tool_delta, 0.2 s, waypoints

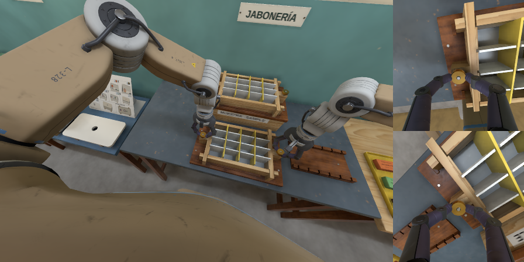R 361 521 229, 0 100 0, -57 0 82, 21, tips 0 -19 145, 0 19 146. L 29 520 317, 0 100 0, 94 0 -35, 22, tips 0 20 145, 0 -19 146. Base. Head 15 57. Camera 604, 0 84 54, 100 0 0

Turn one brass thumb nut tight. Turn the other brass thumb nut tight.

R500500500500500511485t500526487i500461477 L500500499500500511485t500473487i500537480
